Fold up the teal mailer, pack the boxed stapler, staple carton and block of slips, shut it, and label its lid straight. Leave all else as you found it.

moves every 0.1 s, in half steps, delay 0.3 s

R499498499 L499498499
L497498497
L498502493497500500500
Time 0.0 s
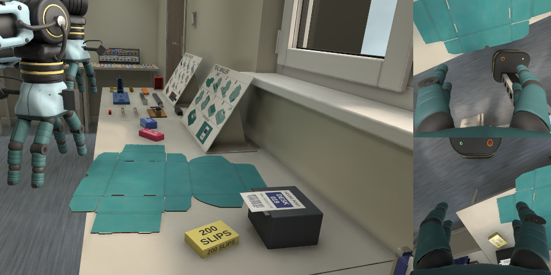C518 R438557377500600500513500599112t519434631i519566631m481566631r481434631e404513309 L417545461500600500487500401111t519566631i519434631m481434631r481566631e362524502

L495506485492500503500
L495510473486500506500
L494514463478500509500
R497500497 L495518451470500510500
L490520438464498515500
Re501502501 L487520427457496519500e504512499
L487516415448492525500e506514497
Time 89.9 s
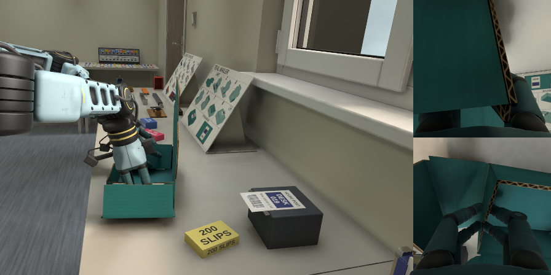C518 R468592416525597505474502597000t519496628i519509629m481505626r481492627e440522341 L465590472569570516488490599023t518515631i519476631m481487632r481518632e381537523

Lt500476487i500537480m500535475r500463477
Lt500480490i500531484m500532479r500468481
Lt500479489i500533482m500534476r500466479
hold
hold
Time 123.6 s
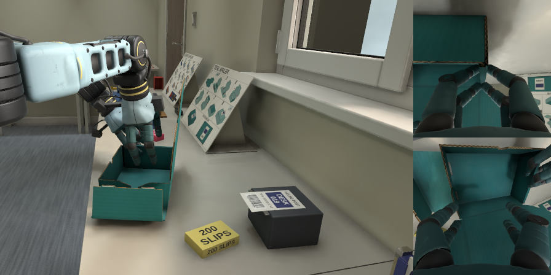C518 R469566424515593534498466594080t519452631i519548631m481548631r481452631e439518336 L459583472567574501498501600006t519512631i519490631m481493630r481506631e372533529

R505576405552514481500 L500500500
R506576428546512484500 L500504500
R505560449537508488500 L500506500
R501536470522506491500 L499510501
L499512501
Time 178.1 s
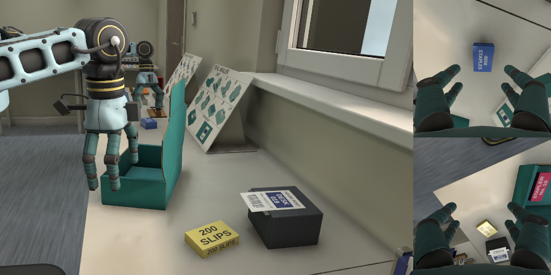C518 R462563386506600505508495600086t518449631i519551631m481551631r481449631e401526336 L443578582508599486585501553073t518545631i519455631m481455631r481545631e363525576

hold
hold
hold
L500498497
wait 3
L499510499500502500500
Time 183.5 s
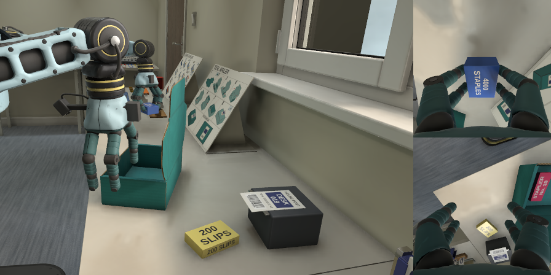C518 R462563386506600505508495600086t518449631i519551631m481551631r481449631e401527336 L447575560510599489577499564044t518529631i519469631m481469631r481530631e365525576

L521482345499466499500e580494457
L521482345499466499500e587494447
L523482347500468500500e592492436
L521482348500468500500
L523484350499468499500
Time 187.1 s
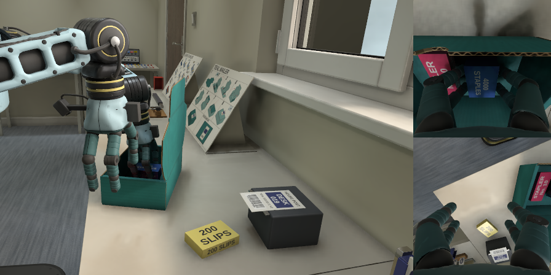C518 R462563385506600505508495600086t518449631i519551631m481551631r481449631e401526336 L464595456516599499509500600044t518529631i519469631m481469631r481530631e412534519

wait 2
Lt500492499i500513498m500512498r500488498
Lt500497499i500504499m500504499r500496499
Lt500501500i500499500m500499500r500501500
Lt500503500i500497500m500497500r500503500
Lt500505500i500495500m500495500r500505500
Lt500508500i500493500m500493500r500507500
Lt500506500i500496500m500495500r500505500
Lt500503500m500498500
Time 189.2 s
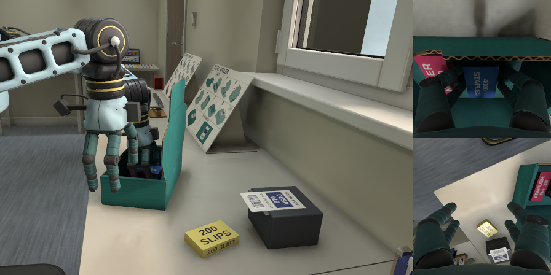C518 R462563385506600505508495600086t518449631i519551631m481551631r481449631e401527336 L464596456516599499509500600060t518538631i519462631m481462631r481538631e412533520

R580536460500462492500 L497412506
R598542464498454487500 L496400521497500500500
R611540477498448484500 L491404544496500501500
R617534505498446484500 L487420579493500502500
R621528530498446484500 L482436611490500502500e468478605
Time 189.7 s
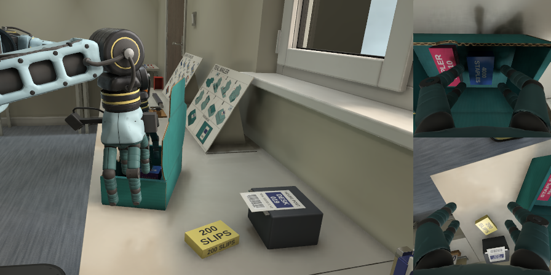C518 R472567380507600506493494600086t518449631i519551631m481551631r481449631e403528337 L463585456516599499509500600060t518538631i519462631m481462631r481538631e412530521

R618528550498448484500 L478448632489500500500e454486620
R610528556498452484500 L476454643487500502500e440488626
R587526548497460486500 L476458646487500502500
R563520536498472487500 L475460648487500502500
R534510522500484492500 L476460643487500502500
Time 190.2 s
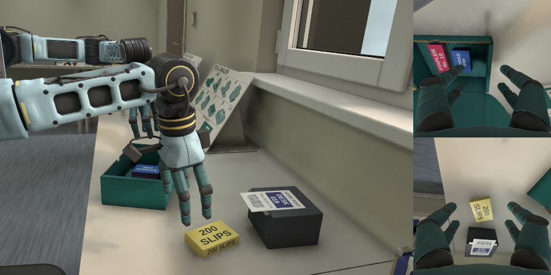C518 R497575383513599510456496590086t518449631i519551631m481551631r481449631e416532349 L461570475516598493509506599060t518538631i519462631m481462631r481538631e407524538

R516504512500492494500 L476464635489500500500
R504498504 L479472611492500500500
L486480581494500500500
L491488547
L496494521499500501500
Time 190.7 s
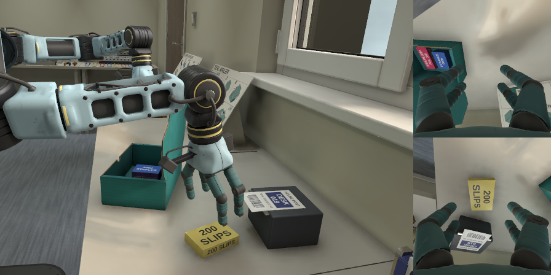C518 R507578389516598512442499581086t518449631i519551631m481551631r481449631e424533361 L456562503516597483509515598060t518538631i519462631m481462631r481538631e392524560

hold
hold
hold
hold
hold
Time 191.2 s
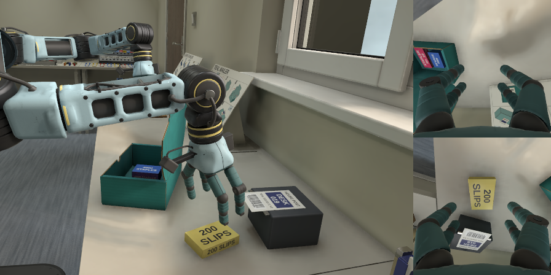C518 R507578389517598512442500581086t518449631i519551631m481551631r481449631e424533361 L455560511516597481509518598060t518538631i519462631m481462631r481538631e385524565

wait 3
R497512500e499498501
R497530500500502500500
R496556499
R496572496500504500500
R496574496
R497566497
R497550500
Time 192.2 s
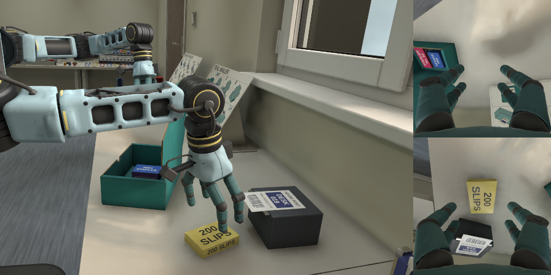C518 R507584389517598512442500582086t518449631i519551631m481551631r481449631e424533361 L455560511516597481509517598060t518538631i519462631m481462631r481538631e385523565

R497538500
R497520500
hold
R497502500
hold
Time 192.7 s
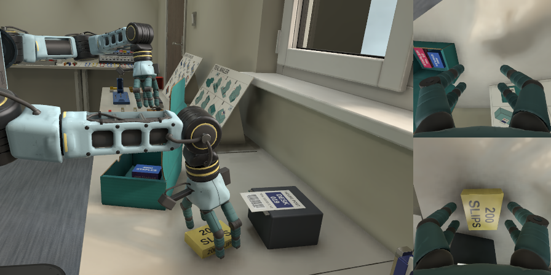C518 R507596389517598512443500582086t518449631i519551631m481551631r481449631e424538362 L455560511516597481509517598060t518538631i519462631m481462631r481538631e385523565

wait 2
Rt500505500i500496500m500495500r500505500
hold
Rt500505500m500495500r500505500
Rt500505500i500496500m500495500r500505500
Rt500505500i500496500m500495500r500505500
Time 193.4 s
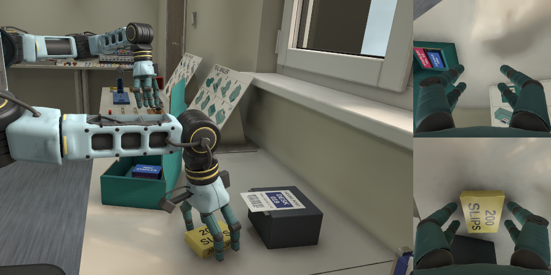C518 R507597389517598512443500582082t518451631i519550631m481549631r481451631e423539362 L455560511516597481509517598060t518538631i519462631m481462631r481538631e385523565

Rt500505500i500496500m500495500r500505500
Rt500505500i500496500m500495500r500505500
Rt500505500i500496500m500495500r500505500
Rt500505500i500496500m500495500r500505500
Rt500505500i500496500m500495500r500505500
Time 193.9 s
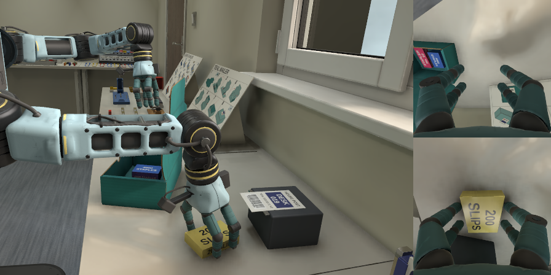C518 R507597389517598512443500582069t518459631i519544631m481542631r481458631e423539362 L455560511516597481509517598060t518538631i519462631m481462631r481538631e385523565

Rt500499500i500496500m500500501r500505500
Rt500499500i500496500r500501500
Rt500503500m500495500r500504500
Rt500509499i500490499m500488499r500511499
Rt500513498i500483498m500481497r500518497
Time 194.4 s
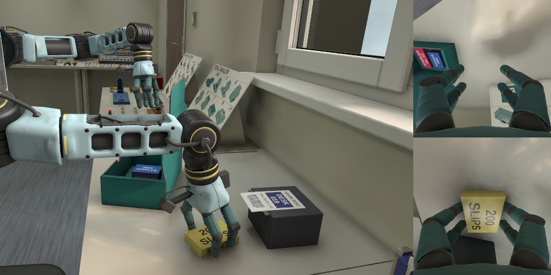C518 R507597389517598512443500582061t518462631i519540631m481540631r481463631e423539362 L455560511516597481509517598060t518538631i519462631m481462631r481538631e385523565

Ri500482497m500481497r500518497
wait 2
R497490500
R497480500
R497460500
R497442500
R493424496500502500500
R484414490500504500500
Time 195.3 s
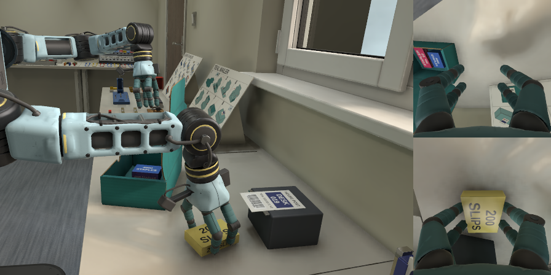C518 R507595389517598512443500582058t518465631i519538631m481538631r481464631e423539362 L455560511516597481509517598060t518538631i519462631m481462631r481538631e385523565

R460418478500508500500
R434430464500512500500e455476429
R404446452500516500500
R384458450500520500500
R372464463501522501500
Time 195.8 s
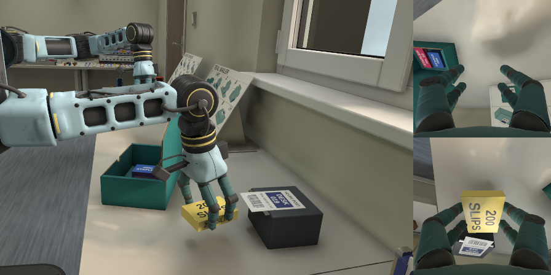C518 R504580387518598511446500584058t518465631i519539631m481538631r481464631e422534358 L455560511516597481509517598060t518538631i519462631m481462631r481538631e385523565

R371466484500524503500
R376466519500524503500
R384468552500522503500
R391470578500522503500
R399472594500522503500
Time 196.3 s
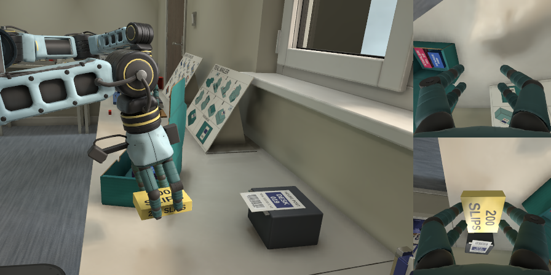C518 R481572379520598508459501591058t518465631i519538631m481538631r481464631e405530339 L455560511516597481509517598060t518538631i519462631m481462631r481538631e385523565

R419480608503524503500
R443490617503524503500e554510536
R473502629501524501500
R496512637501522501500
R513518643501522501500
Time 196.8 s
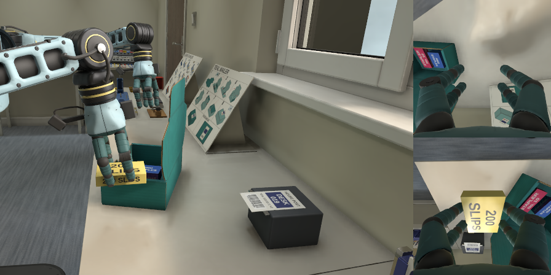C518 R461566396521598505475501597058t518465631i519538631m481538631r481464631e400528335 L455560511516597481509517598060t518538631i519462631m481462631r481538631e385523565

R518522643501522501500
R520522644500524500500
R520522644501524499500
R520520641501522499500
R518520631501520499500
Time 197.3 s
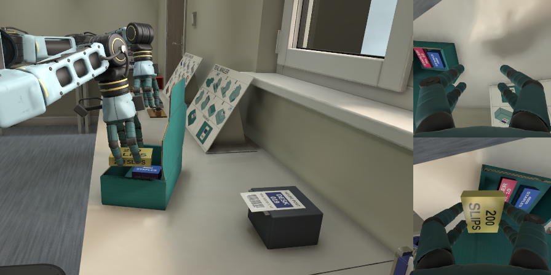C518 R461569424520598501491500600058t518465631i519538631m481538631r481464631e418533352 L455560511516597481509517598060t518538631i519462631m481462631r481538631e386524565

R515516606501516499500 L497498500
R511512578503512497500
R505506544
hold
R500500503501502499500
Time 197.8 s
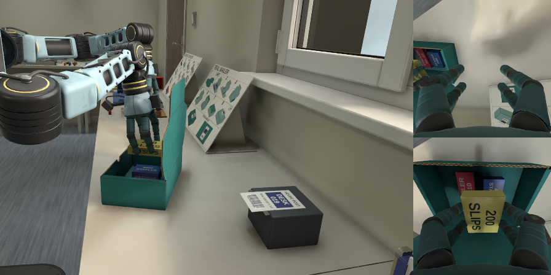C518 R465574450520598498506501600058t518465631i519538631m481538631r481464631e430535378 L455560512516597481509517598060t518538631i519462631m481462631r481538631e385524565

hold
hold
hold
hold
hold
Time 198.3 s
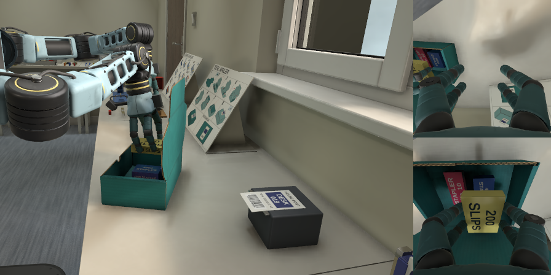C518 R466574454521598498509500600058t518465631i519538631m481538631r481464631e431536384 L455560512516597481509517598060t518538631i519462631m481462631r481538631e385524565

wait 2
R499514499
R499530499
R500550500
R499562501
R499558501
R497548500500498500500
R497532500
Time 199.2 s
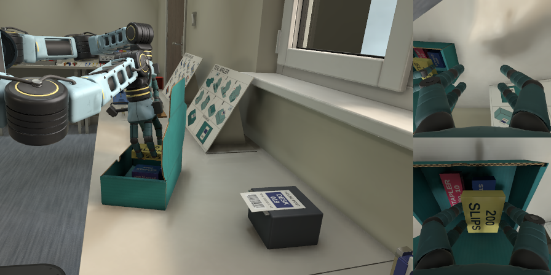C518 R466580454521598498509500600058t518465631i519538631m481538631r481464631e431538383 L455560512516597481509517598060t518538631i519462631m481462631r481538631e385524565

R497522497
hold
hold
hold
Rt500508499i500487499m500486498r500513498
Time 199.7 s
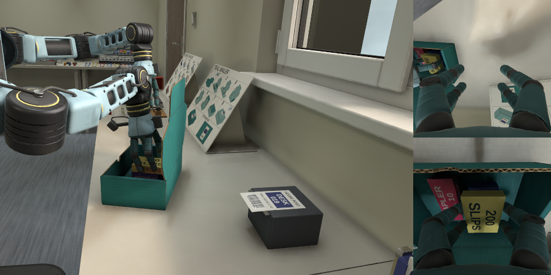C518 R466589455521598498508500600058t518465631i519538631m481538631r481464631e430542383 L455560512516597481509517598060t518538631i519462631m481462631r481538631e385524565

Rt500503500i500496500m500495500r500504500
Rt500499500i500501500m500501500r500499500
Rt500497500i500503500m500503500r500497500
Rt500495500i500505500m500505500r500495500
Rt500491500i500507500m500507500r500492500
Rt500494500i500504500m500504500r500494500
Ri500501500m500501500
hold
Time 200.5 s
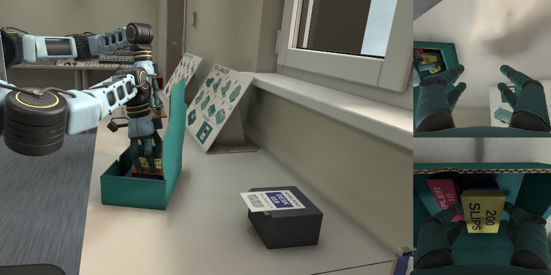C518 R466589454521598498508500600066t518460631i519543631m481542631r481460631e430542383 L455560512516597481509517598060t518538631i519462631m481462631r481538631e385524565

hold
R499484499
R497466497e504482501
R491436492e507468496
R481412482
R464398463
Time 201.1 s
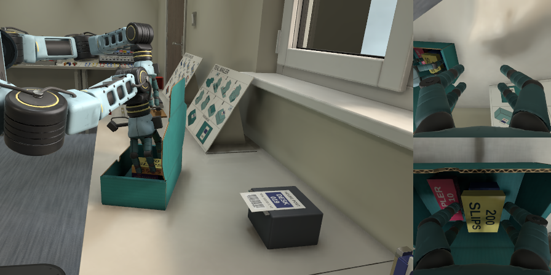C518 R466588454521598498508500600073t518456631i519545631m481545631r481456631e430542383 L455560512516597481509517598060t518538631i519462631m481462631r481538631e385524565

R450398449e499444452
R449416446e495438442
R457440453e493440452
R471466469e495460473
hold
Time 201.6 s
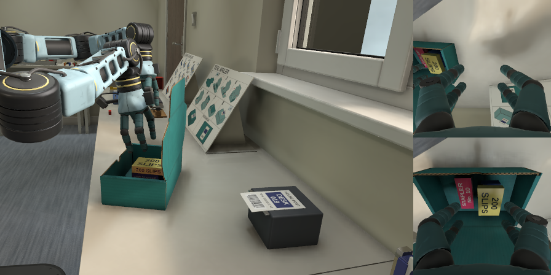C518 R460570449521598499508500600073t518455631i519545631m481545631r481456631e430535378 L455560512516597481509518598060t518538631i519462631m481462631r481538631e385523565

hold
hold
hold
B500500499
B497503490
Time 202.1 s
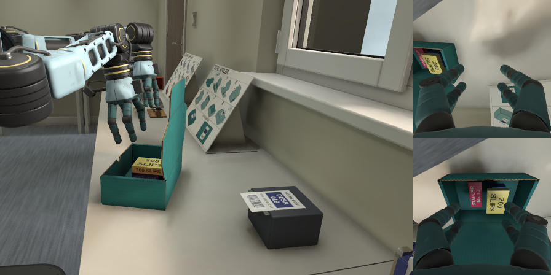C518 R456564444521598498508500600073t518455631i519545631m481545631r481456631e429527372 L455560512516597481509517598060t518538631i519462631m481462631r481538631e385523565

B492508473
B486513455
B483516442
B482518438
B483517442
B486514454
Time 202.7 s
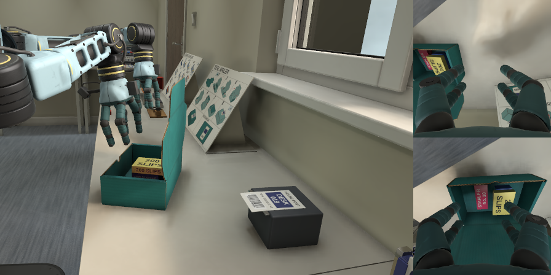C518 R452564438520598497515500599073t518455631i519545631m481545631r481456631e421526368 L456561506514597480516517597060t518538631i519462631m481462631r481538631e390523564

B491508471
hold
hold
hold
hold
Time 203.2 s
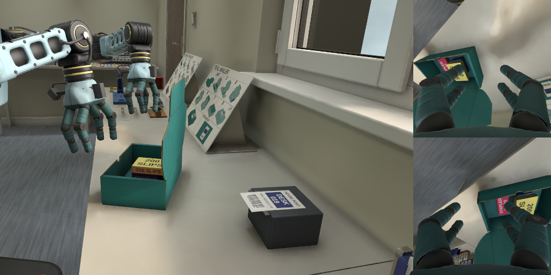C518 R439564424520598493532500595073t518455631i519545631m481545631r481456631e396527361 L455560490511597478533517593060t518538631i519462631m481462631r481538631e401523559

hold
hold
hold
hold
R506492494509506505500t500510500i500491500m500491500r500510500 L503496500496490504500t500490500i500510500m500510500r500490500
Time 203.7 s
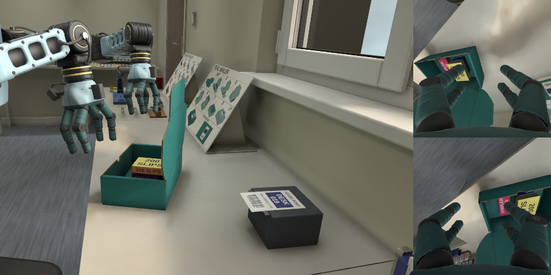C518 R439564424519598493533500595073t518455631i519545631m481545631r481456631e396527360 L455560490511597478533517593060t518538631i519462631m481462631r481538631e401523559

R514484486519512510500t500512500i500488500m500489500r500512500 L509494503492480511500t500496500i500505500m500505500r500495500
R528472474536524521500t500512500i500488500m500489500r500512500 L520490505483460520500t500488498i500518497m500518497r500482497
R540462461550534529500t500511500i500488500m500488500r500512500 L531488508478444529500t500495500i500505500m500505500r500495500
R550454454563544536500t500505500i500495500m500495500r500505500 L538484509472430534500t500496500i500504500m500504500r500496500
R554450449569548538500t500504500i500495500m500495500r500505500 L541484512470424537500t500495500i500508499m500508499r500492499
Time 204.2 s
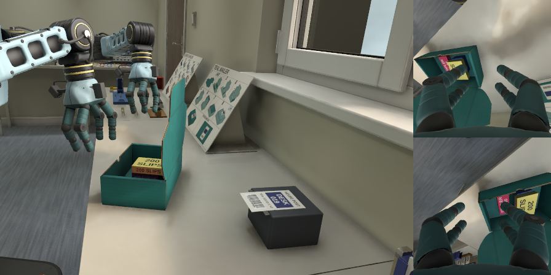C518 R441563423516599498536496593056t518465631i519537631m481537631r481464631e395527360 L456560490509597476526521594048t518532631i519468631m481468631r481532631e401523559

R556448448572550541500t500503499i500496499m500496499r500504499 L543482513468420539500t500486497i500521494m500521494r500479494
R557448447572550541500t500508498i500487497m500487497r500512497 L541484515468420542500t500497499i500505499m500505499r500495499
R556448448574550541500t500503500i500495499m500495499r500504499 L541484512468418542500t500504501i500492502m500492502r500508502e504502496
R556450451574550541500t500498501i500501501m500500501r500498501 L541484512467418540500
R557454461573550540500m500504501 L541482512467418540500
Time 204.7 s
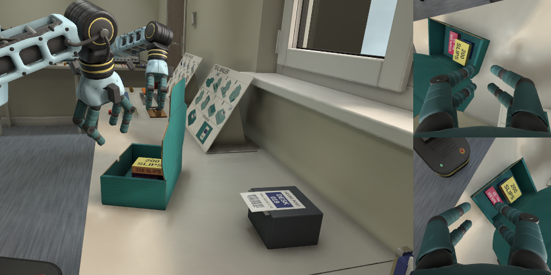C518 R451553414496591540567473569037t518474631i519527631m481528631r481474631e392529355 L464557492501591459471540587017t518519629i519486628m481486628r481514628e403525557

R560458475572550541500i500503501 L540482513467420540500t500502501
R565464496572552541500 L541482515467420540500
R568472513573550542500e512530525 L540484513467420540500
R568476524572550541500 L538484512468422539500
R564478531566546538500 L534486511471426536500
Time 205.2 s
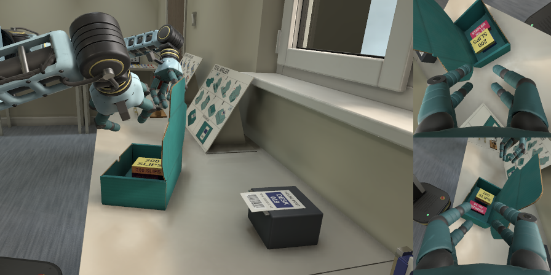C518 R463542407496556582593472524035t518474631i519526631m481526631r481474631e392533356 L473553494505580440419538544035t518526631i519474631m481475631r481525631e402526558

R551482527553538532500 L528488508477440530500
R537488522540528522500 L520490508482456522500
R520492514524518512500 L510492504489474512500
R507496507511508505500
L499498499499496501500
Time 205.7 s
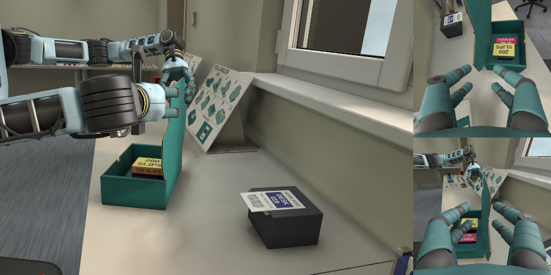C518 R477537412515515598599497485036t518474631i519526631m481526631r481474631e393540360 L482550496519569430402518490036t518526631i519474631m481474631r481526631e400528560

hold
R497500503
hold
hold
hold
R494498503 L497498497
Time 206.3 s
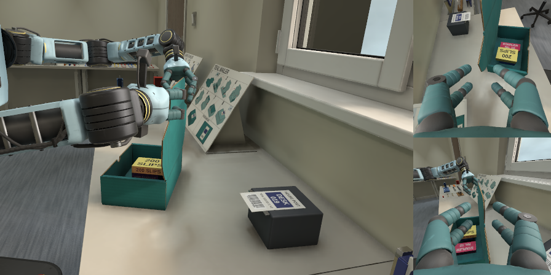C518 R479536413520509598598502480036t518474631i519526631m481526631r481474631e392543361 L483550496522567430403513482036t518526631i519474631m481474631r481526631e400528561

hold
hold
hold
R500500511t500505500i500495500m500495500r500505500 L500504494t500494500i500505500m500505500r500495500
R502500524 L501510487
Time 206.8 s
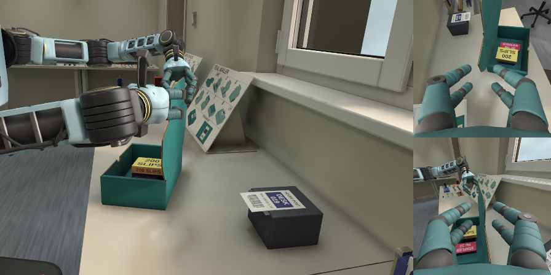C518 R479536413520509598598502480036t518474631i519526631m481526631r481474631e392543361 L483550496522567430403513482036t518526631i519474631m481474631r481526631e400528561

R505502541t500505500i500495500m500495500r500505500 L505520477t500494500i500505500m500505500
R508504552t500505500i500495500m500495500r500505500 L508526472t500494500i500505500m500505500r500495500
R510504559t500505500i500495500m500495500r500505500 L509532467t500494500i500505500m500505500e518506478
R508504561t500505500i500495500m500495500r500505500 L508532466t500494500i500505500m500505500r500496500
R507502554t500505500i500495500m500495500r500505500 L506526470t500494500i500505500m500505500r500496500
R505502541t500505500i500495500m500495500r500505500 L505520477t500494500i500505500m500505500r500496500
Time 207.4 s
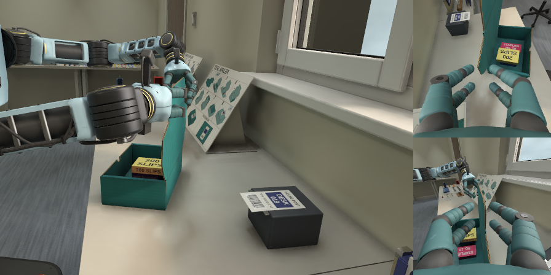C518 R480536419520509598598502480024t518480631i519520631m481521631r481479631e393544363 L484552493522568430402513482023t518519631i519480631m481480631r481520631e401529559

Rt500505500i500495500m500495500r500505500 L503512486t500494500i500505500m500505500r500496500
R499500510t500505500i500495500m500495500r500505500 Lt500494500i500505500m500505500r500496500
Rt500505500i500495500m500495500r500505500 Lt500495500i500505500m500505500r500496500
R496498501500502497500t500505500i500495500m500495500r500505500 Li500505500m500505500r500496500
R494498500498500490500t500505500i500495500m500495500r500505500 Lt500499499i500500499m500505500r500496500
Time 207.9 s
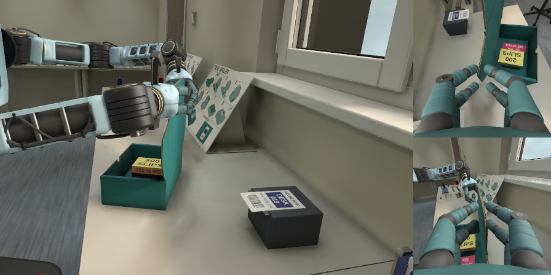C518 R482537429520509598598502480009t518488631i519513631m481513631r481487631e396545367 L486558487522568430402513482006t518509631i519487631m481487631r481514631e403530556

R489500500497500477500t500502499i500498499m500498499r500502499e496502490 Li500500499m500505500r500496500
R482502502491496455500t500510495i500485492m500485493r500514493 Lm500503500r500496500
R473504505485494432500t500518489i500471482m500473483r500526483 Lt500499500r500495500
R469508503481492415500t500523485i500464474m500467476r500534475 Lt500495498i500508497m500507497r500493497
R468512502480492408500t500521486m500469477 Lt500486492i500522489m500521487r500480488
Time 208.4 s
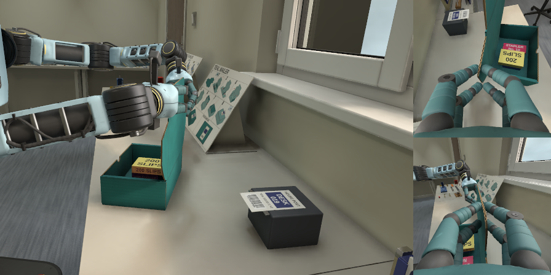C518 R482537429520509598598498480000t518493632i519509632m481509632r481492632e395545367 L486558487522567430403513482002t518506631i519488631m481494631r481509631e403530556

R470518502480492406500t500520488i500464474 Lt500478486i500532480m500532477r500470478
R473522502480492406500i500465474m500470478 Lt500477485i500534477m500534474r500468476
R475524500477494406500r500534475 L497496500m500533475
R476526502476500404500e474530489
R480530503473506404500 Li500532478
